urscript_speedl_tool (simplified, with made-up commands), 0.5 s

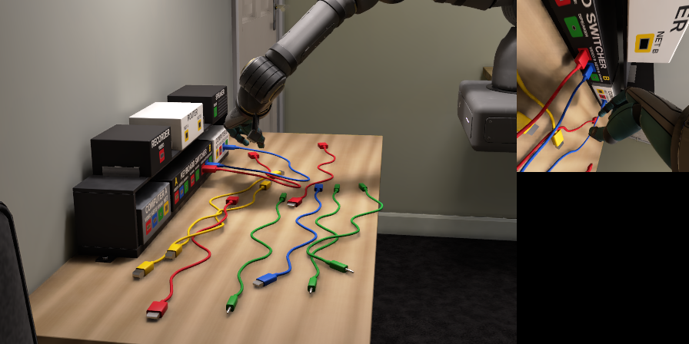R -15 332 1368, 38 75 55, -82 0 57, 12, tips 12 22 104, 12 58 105, 5 36 62. Base. Camera 1165, 0 28 96, 100 1 0

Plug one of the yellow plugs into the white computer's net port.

speedl(in_tool([0.001, -0.056, 0.096, 0.10, 0.00, 0.11]), a=5)
rq_move(215)
set_thumb([0.000, 0.000, 0.000])
set_index([0.000, 0.000, 0.000])
set_middle([0.000, 0.000, 0.000])
set_base([0.000, 0.000, 0.000])
